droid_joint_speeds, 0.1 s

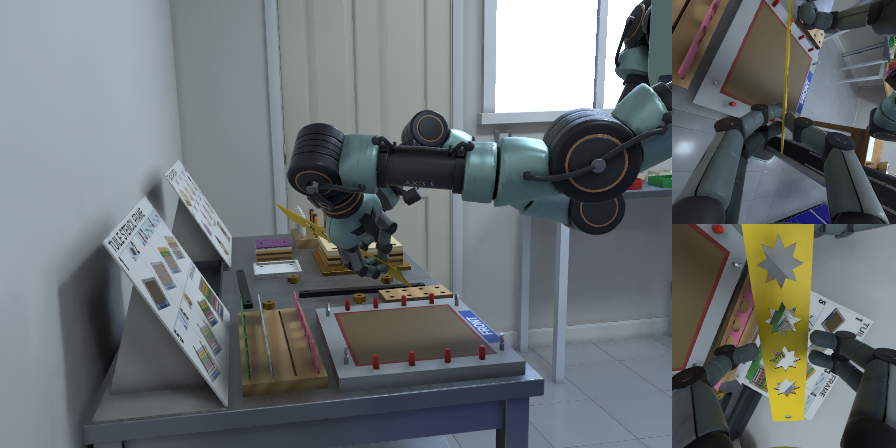R joints 18 -5 103 16 -79 -43, 634 -129 217, 64 35 -68, 43 57 70, 50, tips 0 -34 131, 12 33 132, -12 33 132. L joints 53 -12 42 37 -107 56, 576 -24 204, -34 -62 -71, -66 -38 64, 0, tips 0 7 144, 12 -6 146, -12 -6 146. Torso joints 849. Base. Camera 618 920 450, 2 -98 -20, -100 -2 -3

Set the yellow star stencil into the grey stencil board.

[-0.02, -0.03, -0.02, -0.03, 0.04, -0.02, 0.60, 0.000, 0.000, 0.000, 0.000, 0.000, 0.000, 0.000, 0.000, 0.000, -0.02, 0.00, 0.05, 0.00, -0.02, 0.01, 1.00, 0.000, 0.000, 0.000, 0.000, 0.000, 0.000, 0.000, 0.000, 0.000, 0.000, 0.000, 0.000, 0.00]
